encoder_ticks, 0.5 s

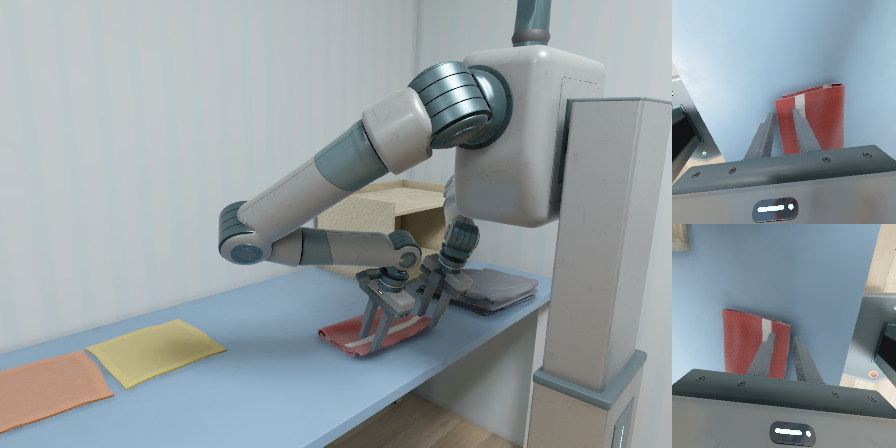R joints 58 26 -125 136 18 -96 39, 320 -126 46, 34 -3 -94, -93 8 -35, 33. L joints 56 25 -119 133 20 -93 25, 339 90 46, 34 -3 -94, 94 -9 34, 33. Torso joints 871. Base. Camera -339 892 563, 69 -69 -22, -71 -71 1
2704,2344,626,3595,2258,958,2489,33,2690,2334,688,3563,2270,994,2329,33,871,0,0,2048

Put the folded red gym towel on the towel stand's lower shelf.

2758,2367,686,3616,2429,1032,2449,55,2739,2342,748,3576,2458,1038,2294,55,870,0,0,2048
